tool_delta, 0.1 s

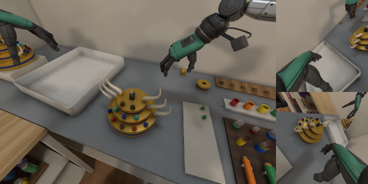R 157 257 367, 12 97 22, -99 13 -2, 76, tips 15 2 124, 24 92 126, 7 92 125, -10 40 66, -22 39 59. L -326 182 346, 0 100 0, -57 0 -82, 96, tips 15 12 123, 21 -106 124, 4 -106 125, -13 -107 122, -28 -104 102. Base. Head -3 31. Camera 405, 1 72 70, 100 -1 0

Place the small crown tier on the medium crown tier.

R491465514501506519500t500500500i500500500m500500500r500500499l500500500 L500500500 B500500500
